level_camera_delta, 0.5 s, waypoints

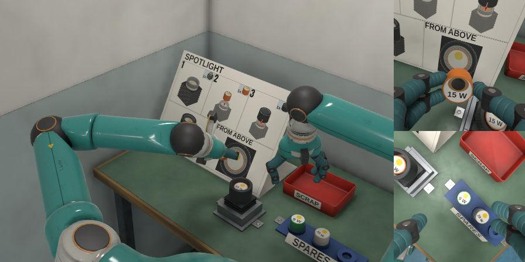R 224 721 900, 7 97 25, 99 -9 8, 76, tips 0 -47 145, 12 45 146, -12 45 147. L 56 741 1024, 33 64 69, 90 0 -43, 28, tips 0 23 145, 12 -22 146, -12 -22 146. Base. Camera 911, 0 55 83, 100 0 0

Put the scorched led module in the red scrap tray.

R605490428526500492501t500500500i500500500m500500500 L622506459503528497485t500488496i500511496m500508498 B500500500
